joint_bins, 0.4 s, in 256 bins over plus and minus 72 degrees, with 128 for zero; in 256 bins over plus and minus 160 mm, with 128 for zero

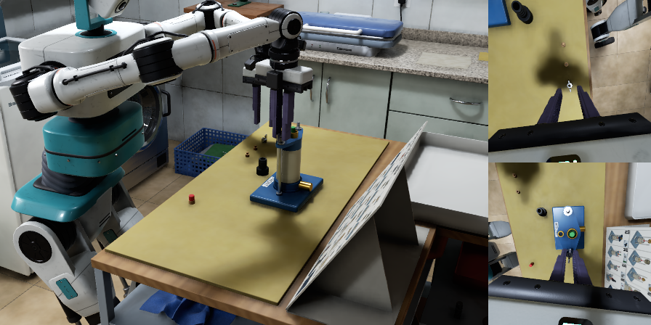R joints 109 4 -97 52 -71 97 -19, 554 -28 194, 0 1 -100, 92 -38 0, 16. L joints 109 66 -107 109 -82 88 122, 423 330 79, 0 0 -100, -99 17 0, 39. Torso joints 321. Base. Camera 821 -1281 713, -25 87 -42, 96 28 1

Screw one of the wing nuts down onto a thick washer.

130 128 123 128 133 126 212 1 128 128 128 128 128 128 128 77 128 128 128 128
